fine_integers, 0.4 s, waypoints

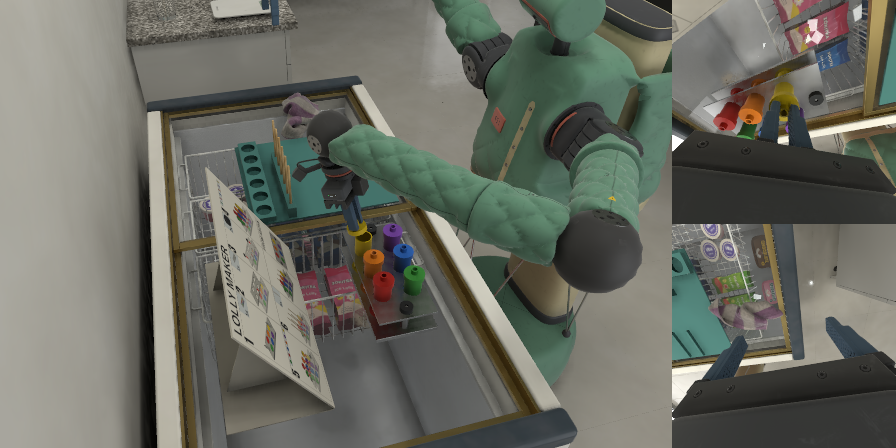R 632 -555 273, 0 0 -100, 0 -100 0, 110. L 650 214 126, -20 17 -97, -65 -76 0, 13. Base. Camera 967 1027 906, -24 -70 -67, -95 32 0
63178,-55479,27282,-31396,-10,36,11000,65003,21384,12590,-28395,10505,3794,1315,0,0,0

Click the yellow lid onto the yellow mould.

63188,-55531,27266,-31406,-8,16,11000,64936,21448,12422,-28458,10525,3634,20,-5,-55,3
